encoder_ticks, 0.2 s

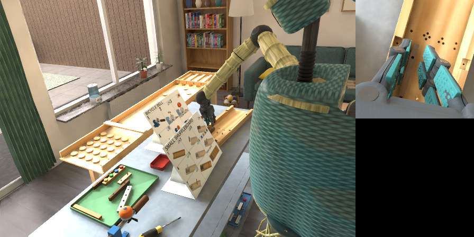R joints 122 49 17 101 83 58 137, 686 -572 91, -1 -43 -90, -100 1 0, 24. Torso joints 775. Base. Camera -88 845 928, 53 -72 -44, -82 -56 -8
3441,2604,2239,3197,2992,2707,3608,24,775,0,0,2048

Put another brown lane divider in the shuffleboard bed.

3510,2605,2233,3236,2993,2730,3535,24,775,0,0,2048
